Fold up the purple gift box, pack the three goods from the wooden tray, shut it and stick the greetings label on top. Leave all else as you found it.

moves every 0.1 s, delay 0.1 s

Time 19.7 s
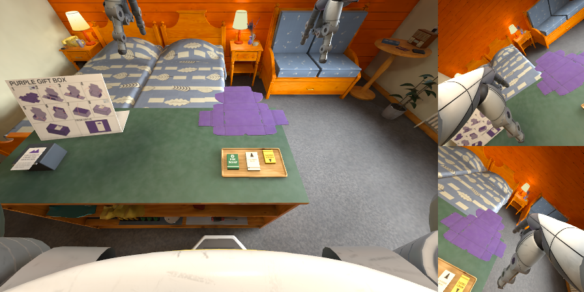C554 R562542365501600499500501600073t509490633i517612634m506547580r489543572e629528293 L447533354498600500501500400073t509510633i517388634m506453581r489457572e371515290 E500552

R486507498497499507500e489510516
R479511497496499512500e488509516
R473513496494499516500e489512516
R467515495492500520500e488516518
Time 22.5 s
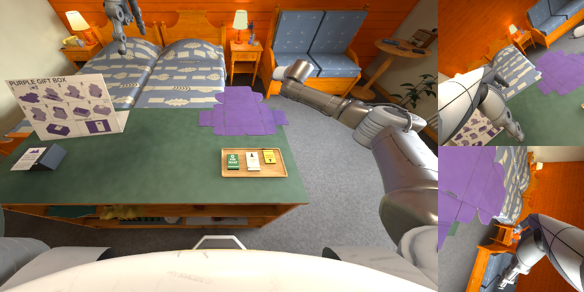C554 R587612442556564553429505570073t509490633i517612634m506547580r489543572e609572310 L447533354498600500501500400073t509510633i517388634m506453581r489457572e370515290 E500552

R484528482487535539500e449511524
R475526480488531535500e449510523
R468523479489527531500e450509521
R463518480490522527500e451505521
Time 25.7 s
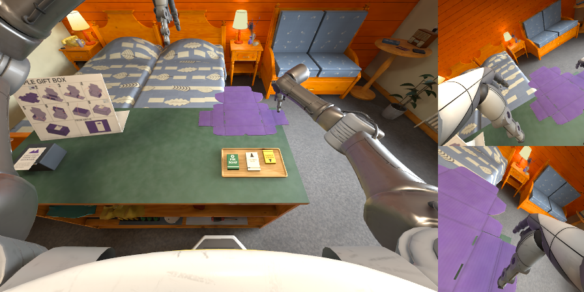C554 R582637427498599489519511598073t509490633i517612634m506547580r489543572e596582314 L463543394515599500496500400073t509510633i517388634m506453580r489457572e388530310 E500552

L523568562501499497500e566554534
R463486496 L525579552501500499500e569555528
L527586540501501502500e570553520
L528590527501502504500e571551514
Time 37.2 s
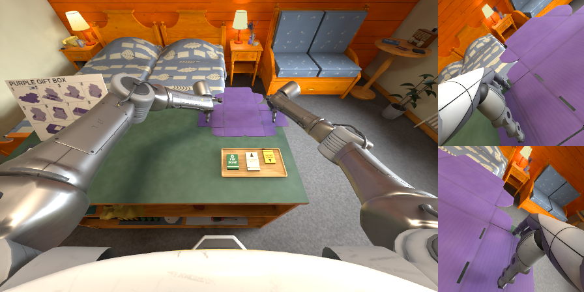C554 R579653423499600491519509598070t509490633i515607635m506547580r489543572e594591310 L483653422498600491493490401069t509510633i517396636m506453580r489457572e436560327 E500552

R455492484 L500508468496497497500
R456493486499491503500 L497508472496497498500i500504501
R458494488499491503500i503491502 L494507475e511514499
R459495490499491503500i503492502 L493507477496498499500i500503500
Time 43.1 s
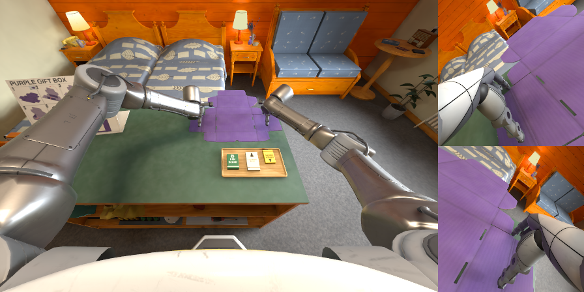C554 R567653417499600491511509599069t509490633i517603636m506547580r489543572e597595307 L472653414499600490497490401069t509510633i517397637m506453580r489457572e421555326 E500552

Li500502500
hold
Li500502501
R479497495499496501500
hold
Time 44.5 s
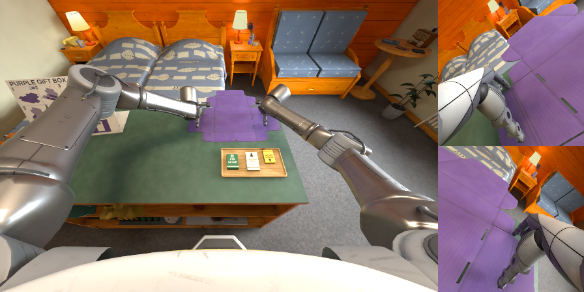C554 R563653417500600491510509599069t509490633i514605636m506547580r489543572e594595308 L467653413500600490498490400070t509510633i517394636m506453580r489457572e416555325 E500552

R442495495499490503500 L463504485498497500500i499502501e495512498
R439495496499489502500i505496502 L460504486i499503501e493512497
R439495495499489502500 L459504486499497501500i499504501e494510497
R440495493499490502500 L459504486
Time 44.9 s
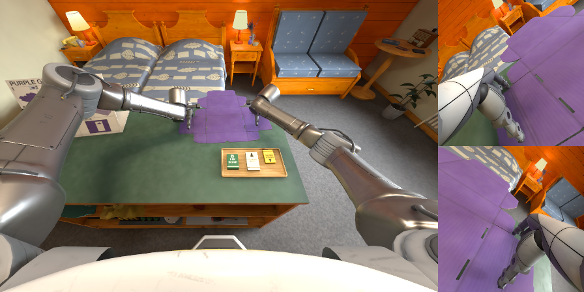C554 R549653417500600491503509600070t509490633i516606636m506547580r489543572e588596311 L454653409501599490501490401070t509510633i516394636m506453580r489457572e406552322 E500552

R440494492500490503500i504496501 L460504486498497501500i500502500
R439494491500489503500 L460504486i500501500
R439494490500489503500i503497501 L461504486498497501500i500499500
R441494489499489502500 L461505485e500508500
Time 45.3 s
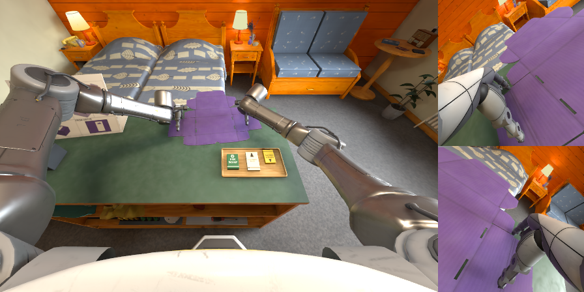C554 R534653417501600491497509600070t509490633i517606636m506547580r489543572e579596314 L439653405501599490504490401070t509510633i516395636m506453580r489457572e394551317 E500552

R443494487499489502500i503498501 L463504485499497501500
R444493485500489503500 L464504485i500501500
R444494483500489503500 L467504484498497500500i500499499
R446493481499489503500i503496501 L468504483498497500500i500498499
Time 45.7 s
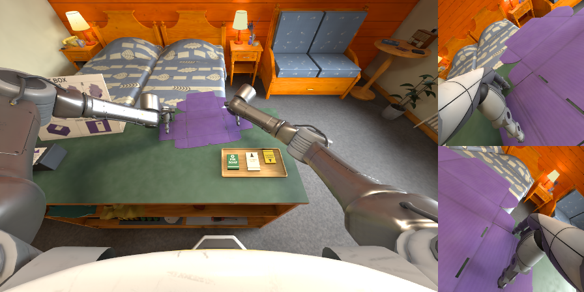C554 R521654416502600491491509599071t509490633i517608636m506547580r489543572e571596315 L425654401501600490508490401070t509510633i516394636m506453580r489457572e385550311 E500552

R448494479499489503500 L469504481
R450494477499489503500i503496501 L470504479499498501500e501505501
R451495475499489502500 L470504478499497500500i500502500
R454496474498490502500i503494501 L470503477498497500500i500504501
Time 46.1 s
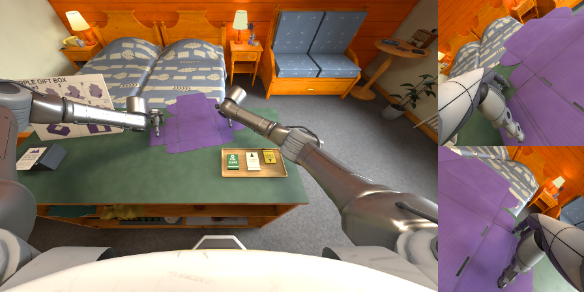C554 R508653413502600491485509598072t509490633i517609635m506547580r489543572e565597315 L413653395501600490511490401072t509510633i517391635m506453580r489457572e377549304 E500552

R456496473498490502500i503493502 L471503476498497500500
R457497472498491502500i502492502e467492505 L472503475i499504501
R459498472498491501500i502490503 L473504474499498500500i499504501
R462499471498491501500i503489503 L474504473499498500500i499504501
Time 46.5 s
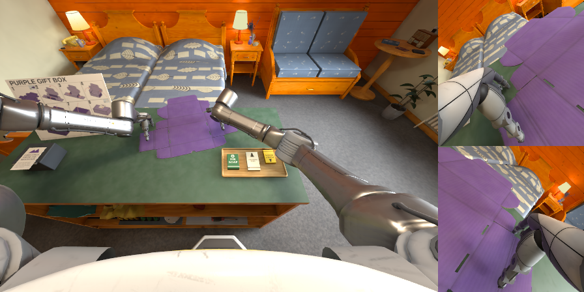C554 R497653406503600491478509597072t509490633i517610634m506547580r489543572e562599315 L401653387502599490514490402070t509510633i517394636m506453580r489457572e368547296 E500552

R465500470498491501500i503489503 L475504473499497500500i500504501
R467501470497492500500i503490502 L476504472
R469501471497492500500 L476504473499498500500e501502501
R470501470497493500500 L477504473499498500500
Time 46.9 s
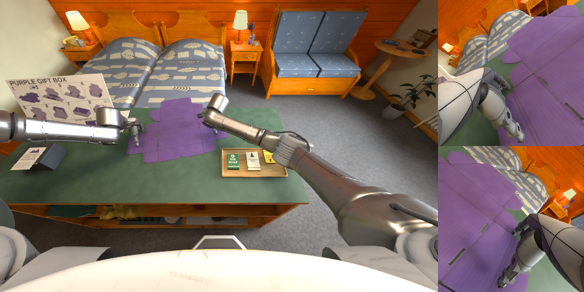C554 R486653398504600492471509595070t509490633i517605636m506547580r489543572e559601313 L390653377502600491517490402069t509510633i516396636m506453580r489457572e361546286 E500552

R472502470498493500500 L477503474498497500500
R474502470498493500500 L478503473498497500500i500501500
R477502470498494500500 L478504473
R479503469498494500500 L479504473499498500500
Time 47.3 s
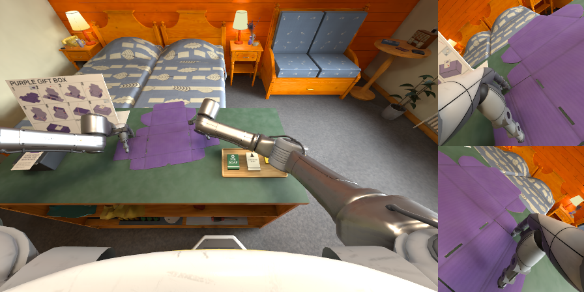C554 R475653387504600492464509593067t509490633i518600637m506547580r489543572e556604311 L380653367502600491521490403069t509510633i516397636m506453580r489457572e356544277 E500552

R482503467498494500500i501498501 L481503473499497500500i500501500
R486503465498495499500i500499501e490501500 L484503473
R491503463498495499500i500498500 L489503473499498500500i500502501
R497502462498495499500i500499500 L494503473499498500500
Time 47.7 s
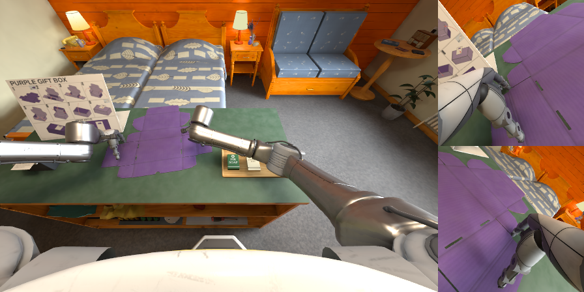C554 R468653375504600492457509590068t509490633i518601637m506547580r489543572e556608309 L373653358502600491523490403069t509510633i516396636m506453580r489457572e351543268 E500552

R501502461498494499500i500499500 L499503475499497500500
R504502459499495499500i500500499 L502503477
R505502462499496499500i500500499 L503503481499498500500i500502500
R505502470499497499500 L503503486i501500500
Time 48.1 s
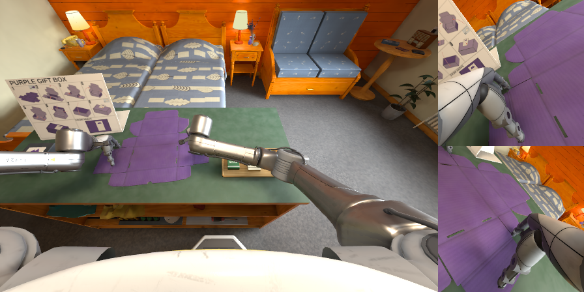C554 R468653360505600492452509587068t509490633i517602637m506547580r489543572e560612305 L371653349502600491526490404069t509510633i516396637m506453580r489457572e349541260 E500552

R504502478499497499500i500501500 L503503490
R503502483i500502500 L503503492i501500500e506505520
R502502487499498500500i500501500 L502503493499499500500i500501500
R502502490i500498501 L502503494
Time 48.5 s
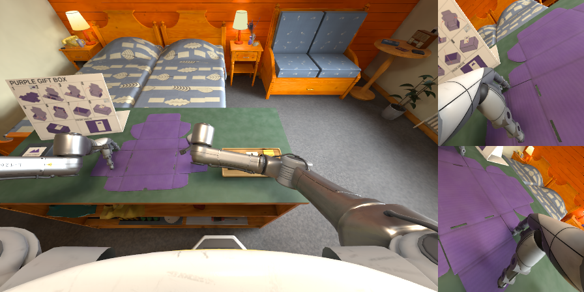C554 R469653351505600492449509586070t509490633i517606635m506547580r489543572e564616302 L372653345502600490527490404071t509510633i517393636m506453580r489457572e348541259 E500552

R502502493i500497501
Ri500495501
Li500504501
Li500505501
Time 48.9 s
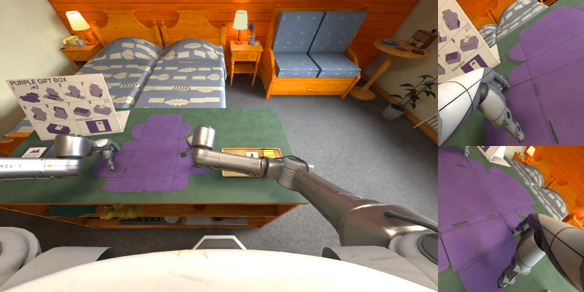C554 R470653349505600492448509585070t509490633i516606636m506547580r489543572e564617301 L372653344502599490528490405071t509510633i517392635m506453580r489457572e348541259 E500552

Ri501495501
Li500505501
Ri501494502 Li500506501
Ri501494502
Ri501493501 Li500506502
Ri501494501 Li500506502
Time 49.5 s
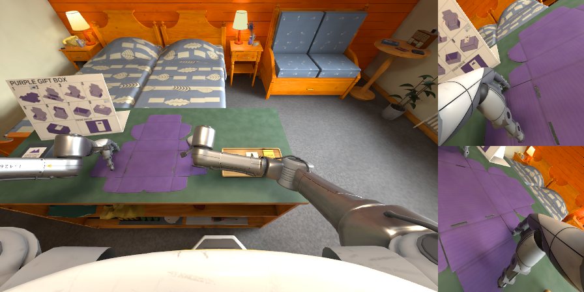C554 R470653349505600492448509585069t509490633i517604636m506547580r489543572e564617301 L372653344502600490528490405070t509510633i516394635m506453580r489457572e348541259 E500552

R501502498i500496501 Li500507501
L501503497i500506501
Li500504501
Ri500498500
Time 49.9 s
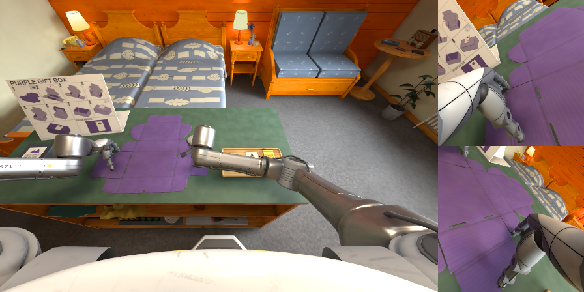C554 R470653349504600492448509585068t509490633i517602637m506547580r489543572e564617301 L372653344502600490528490405069t509510633i516396636m506453580r489457572e348541259 E500552

R501502498499500499500i500499500
Ri500500499 Li501502500
Ri500501500 Li501501500
Li501500500
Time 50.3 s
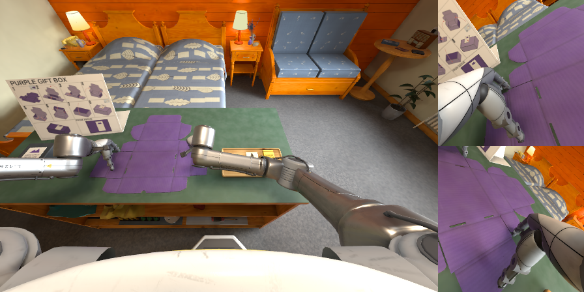C554 R470653349505600492448510585069t509490633i517603636m506547580r489543572e564617301 L372653344502600490528490405069t509510633i516396636m506453580r489457572e348541259 E500552

hold
hold
Ri501501499
Ri501502499 Li500500499
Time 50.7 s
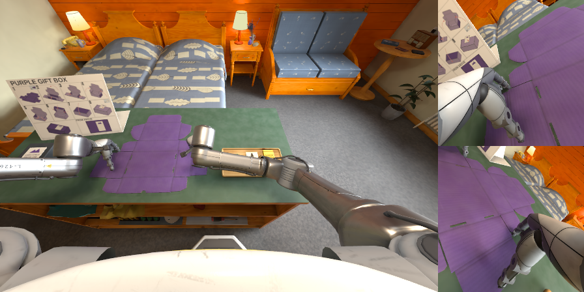C554 R470653349505600491448510585069t509490633i516604637m506547580r489543572e564617301 L372653344502600490528490405070t509510633i517395636m506453580r489457572e348541259 E500552

Ri500503499
hold
Ri500501500 Li500502501
Li501504502
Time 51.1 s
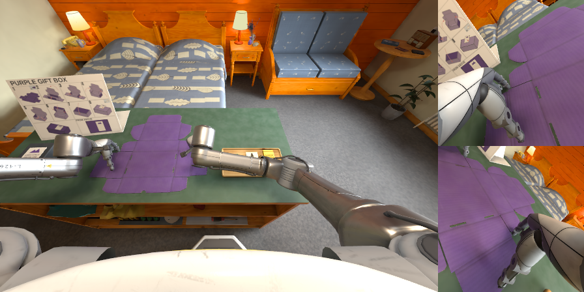C554 R470653349505600491448510585070t509490633i517606636m506547580r489543572e564617301 L372653344502599490528490405070t509510633i516394635m506453580r489457572e348541259 E500552

hold
Ri500499500
hold
Li500502500
Ri501498501
Li500501500
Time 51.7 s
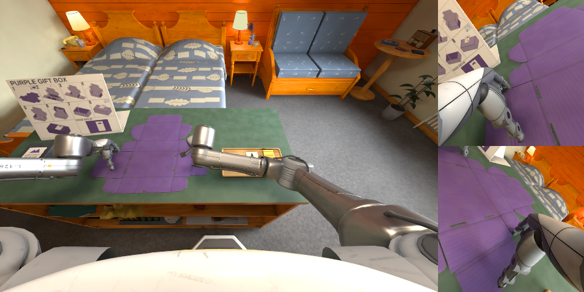C554 R470653349505600491448510585070t509490633i516605636m506547580r489543572e564617301 L372653344502600490528490405069t509510633i517396636m506453580r489457572e348541259 E500552

hold
Ri500498500
hold
hold
Li501502501
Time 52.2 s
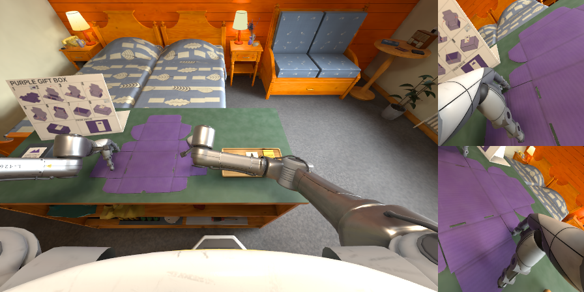C554 R470653349505600491448510585069t509490633i517605636m506547580r489543572e564617301 L372653344502600490528490405070t509510633i516395636m506453580r489457572e348541259 E500552

R501501499t501504501i500495502 L501502498t500496501i500505502
R503496502t501507501i500495501 L499497501t501493501i500504500
R505488506t502509500i500493499 L498489504t502490501i500497499
R506476506t502510500i500496498e499481517 L500476503t502490500i500491498
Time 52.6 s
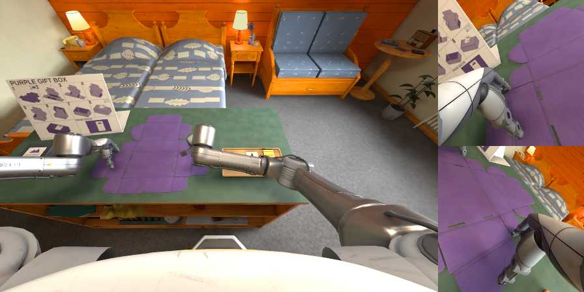C554 R470652350505599491448510585061t510496634i517600638m506547580r489543572e565616301 L372652345503599490528490405061t510504634i517401638m506453580r489457572e349540259 E500552

R507466504500499500500t502510500i500499498 L506466499500500500500t502491499
R510467504501494500500t502510497i500499499 L517466492t502491497
R515475506502490499500t501504499i500496498 L530474485t502491494
R519485509502486499500t501503497i500496498 L540483481t503490491
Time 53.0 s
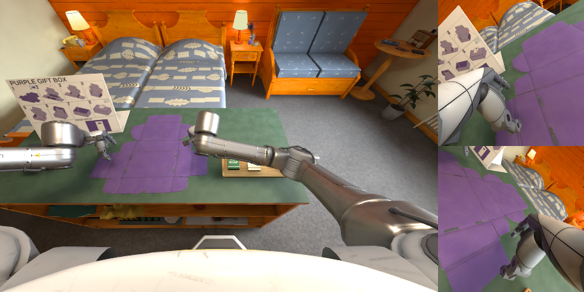C554 R474640352506600492444509582046t512509632i517596635m506547580r489543572e567610307 L376639344503599490528490405052t512491632i517392636m506453580r489457572e349533255 E500552

R522491512502483499500t500502499i499498500 L545488479t503490491
R523495512503482499500t501509498i500493501m500500498r500501498 L548491478t502492496e506505527
R523495511503482500500t500501500i500499500m501500500r500500499 L548492477t500497503i500508502m500500499r500500499e508505532
R523494511503482500500t500504500i501495499m500500499r500500499 L548491477t499505503i500499499m500499500r500500499
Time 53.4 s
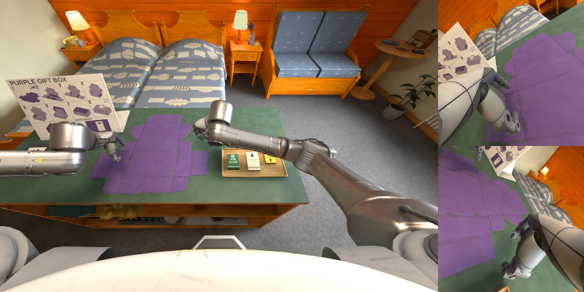C554 R482636358508600498426507567037t513515631i516589635m506547579r489544571e578604309 L394633336503600490528490405040t515479624i517392636m506453580r489457572e348532254 E500552

R523494511502482499500t500507500i501492499m500500497r500500497 L547491477t500503498i500500499r500499500
R523495511502482499500t501512499i501487499 L540493480t501499496i500501499r500500501
R523495511503482500500t500509498i500491499m500500497r500500497 L531496485t501499497i500505499
R523495512503482500500t499504499i500497500m500500497r500500497 L518498490
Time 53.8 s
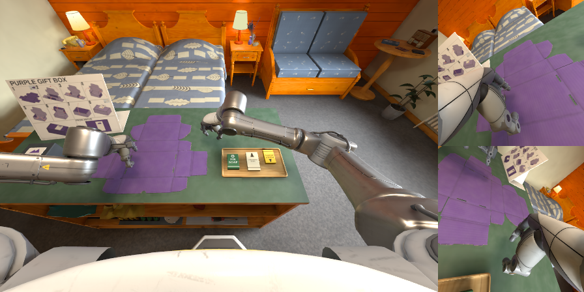C554 R491633363509600504411506546023t514523630i517579633m507547577r489544568e588597311 L412629329503599490529490405038t514481623i517400638m506453580r489456572e350534261 E500552

R523495512502482499500t499500500m500500497r500500497 Li500502498
R523495511502482499500t498499500i500501500m500500497r500501497 Lt500499500i499504499
R523494510502483500500t498500500m500500497r500501497 Lt500499500i499507496
R520495508502485500500t499502499i500499499m500500497r500501497 Li500509493
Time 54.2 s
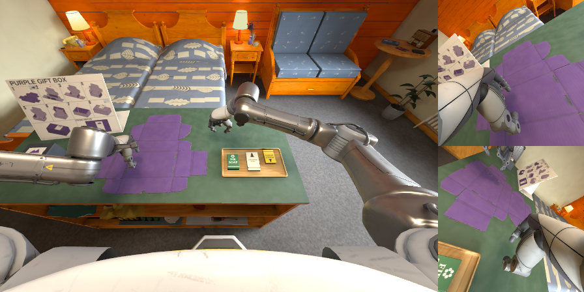C554 R500631369508599510402505521022t515524630i517578633m507547573r489544564e596589311 L413629329502600490530490405036t515481622i516405635m506452580r489457572e350535263 E500552

R516496507502488500500t499502499m500500497 Li500509490
R509498503t499502500i500498500m500501497r500501498 Lt499505504i501509492
R503500500500498499500t498500500i500499500r500501499 Lt499501503i500503500r500500499
Rt498500500i500500501m500501498r500502499 L506501493t500488499i501511500m500501497r500500497
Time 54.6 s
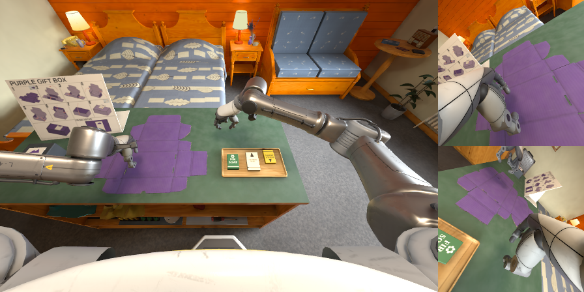C554 R506629372506599514400505508019t515526630i517577633m507548569r489545561e600584311 L413629329502600490529490405032t514483625i517418625m506452580r489457572e350534263 E500552

Rt498500500i500500501m500501499 Lt500499498i500501498m500501500r500500499
Rt498501500i500499500 Lt500500497r500500501
Rt498502499i500498499 Lt500503498i500498498m500500501
R502501498t499503499i501497499 Lt500498499
